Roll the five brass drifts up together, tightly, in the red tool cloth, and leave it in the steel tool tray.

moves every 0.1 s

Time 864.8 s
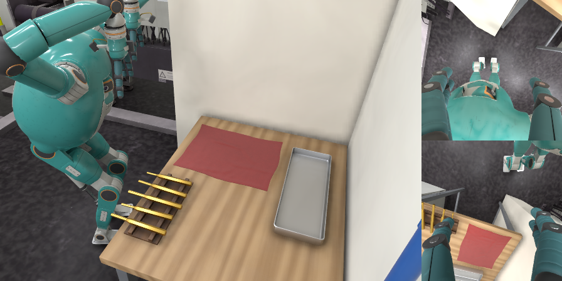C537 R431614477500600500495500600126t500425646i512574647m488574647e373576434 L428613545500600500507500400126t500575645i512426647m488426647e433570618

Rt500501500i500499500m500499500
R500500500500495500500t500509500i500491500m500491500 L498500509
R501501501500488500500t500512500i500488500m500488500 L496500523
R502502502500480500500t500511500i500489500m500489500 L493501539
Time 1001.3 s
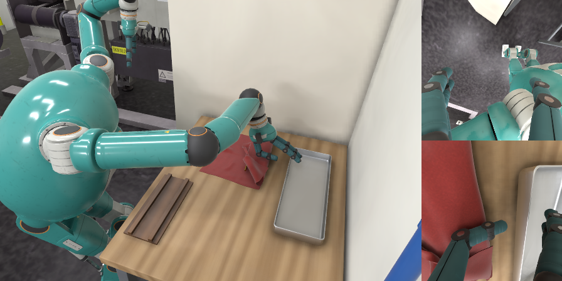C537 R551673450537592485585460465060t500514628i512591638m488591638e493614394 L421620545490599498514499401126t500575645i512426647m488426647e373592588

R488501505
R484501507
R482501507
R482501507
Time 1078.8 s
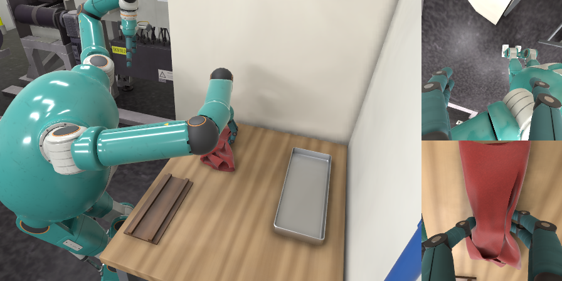C537 R508668474500600500599500484048t500466645i512532647m488530647e493611400 L421620545490599498514499401126t500575645i512426647m488426647e374592588

R498497501t500504500i500493499m500494499
Rt500505500i500492499m500494499
R498499500t500506500i500492499m500493499
R497499500t500507499i500492499m500493499
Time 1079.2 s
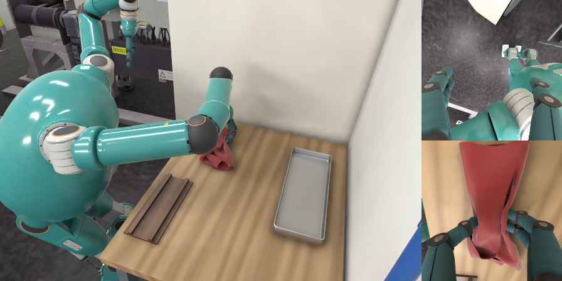C537 R507667474500600500599500484041t500470645i512528647m488527646e493610400 L421620545490599498514499401126t500575645i512426647m488426647e373592588

R497500501t500508498i500491498m500492498
R497501501t500508498i500490498m500491498
R497501500t500508498i500491498m500492498
R497500500t500507499i500491499m500493499
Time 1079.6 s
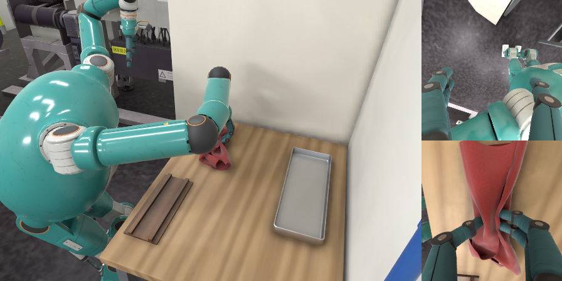C537 R506667474500600500599500484024t500479643i512520645m488519645e493610400 L421620545490599498514499401126t500575645i512426647m488426647e373592588

R497500501t500507499i500492499m500493499
R497500501t500508498i500491498m500492498
R497500500t500509497i500490497m500490498
Rt500510497i500489497m500489498
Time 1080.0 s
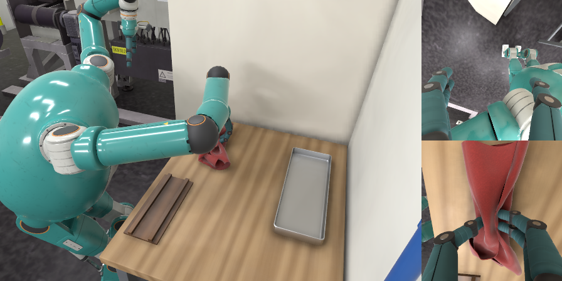C537 R505667474500600500599500484019t500481643i512518646m488517645e493610400 L421620545490599498514499401126t500575645i512426647m488426647e374592588

Rt500510497i500489497
Rt500507498i500492498m500492498
R500501500t500504500i500495499m500495499
Rt500502500i500496499m500496499
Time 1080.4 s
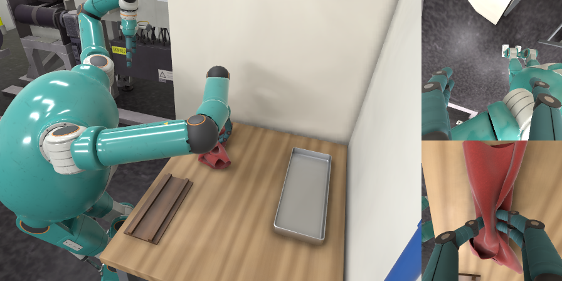C537 R505667474500600500599500484016t500482644i512515646m488515646e493610400 L421620545490599498514499401126t500575645i512426647m488426647e373592588

Rt500500501i500498500m500497500
Rm500498500
hold
Rt500500501i500498500
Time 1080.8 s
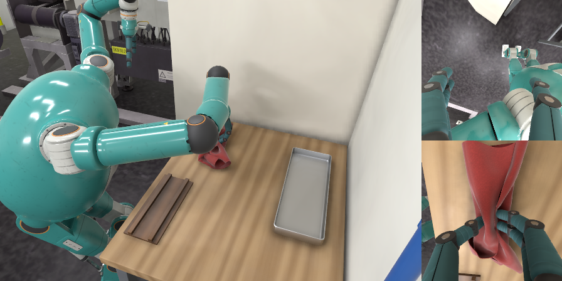C537 R505667474500600500599500484018t500481645i512516646m488516647e493610400 L421620545490599498514499401126t500575645i512426647m488426647e374592588

hold
hold
hold
hold
R499501500t500502499i500496499m500496499
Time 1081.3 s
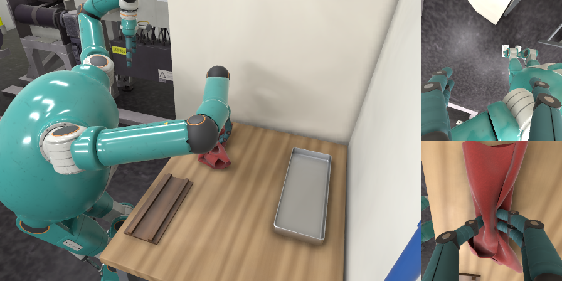C537 R505667474500600500599500484018t500480646i512516647m488516647e493610400 L421620545490599498514499401126t500575645i512426647m488426647e374592588

Rt500510496i500491497m500491497
R499500500t500518492i500485494m500484494
R500498500t500523489i500480492m500480492
R500498500
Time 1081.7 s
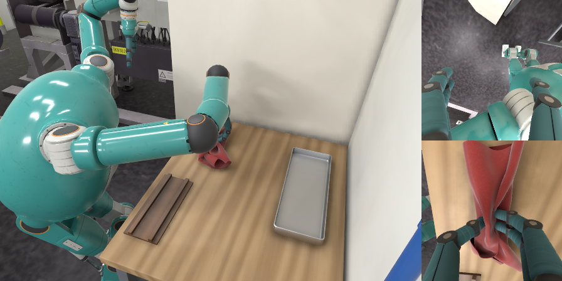C537 R504666475500600500599500484010t500485644i512512646m488512646e492609400 L421620545490599498514499401126t500575645i512426647m488426647e374592588

R500498500
Ri500484493m500483493
R500500500t500516493m500484493
R500500499i500486493
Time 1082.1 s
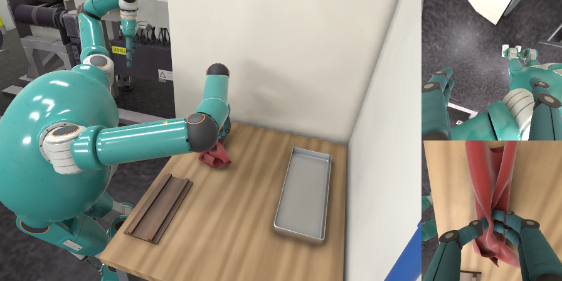C537 R504665475500600500599500484001t500490642i512508645m488508645e492609400 L421620545490599498514499401126t500575645i512426647m488426647e373592588

R500500499
R500500500t500516492i500485493m500485493
R500499500
hold
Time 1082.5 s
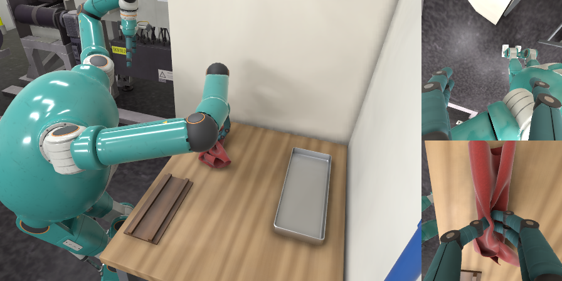C537 R504664475500600500599500484000t500490642i512507644m488507645e492609400 L421620545490599498514499401126t500575645i512426647m488426647e374592588

Rt500516492
hold
hold
Rm500485493
hold
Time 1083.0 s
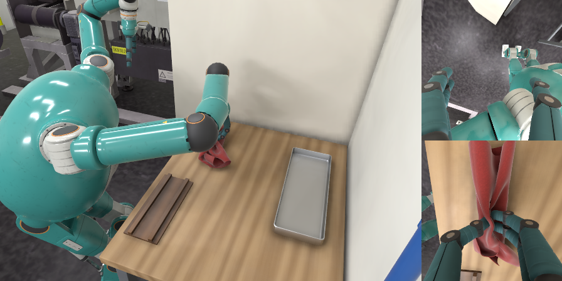C537 R504664475500600500599500484000t500491642i512507644m488507645e492609400 L421620545490599498514499401126t500575645i512426647m488426647e374592588

hold
R501499500t500516492
R502496500
R502494499
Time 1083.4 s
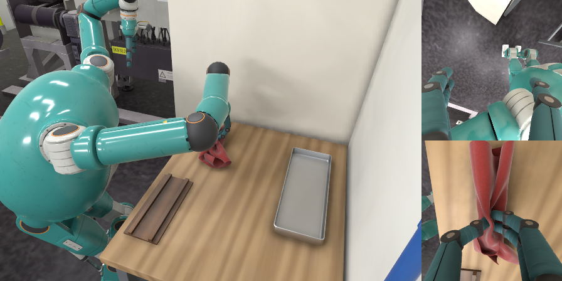C537 R505663474500600500599500484000t500491642i512507644m488507645e492608400 L421620545490599498514499401126t500575645i512426647m488426647e374592588

R502493499
R502493500
R501492500
R501492500
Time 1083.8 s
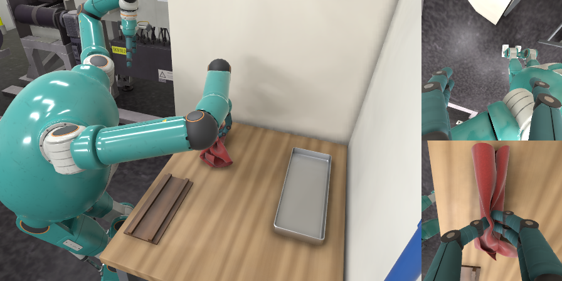C537 R506661474500600500599500484000t500491643i512507645m488506645e492607400 L421620545490599498514499401126t500575645i512426647m488426647e374592588

R502491500t500517491i500485493
R501490500
R501490500
R501493500m500484492
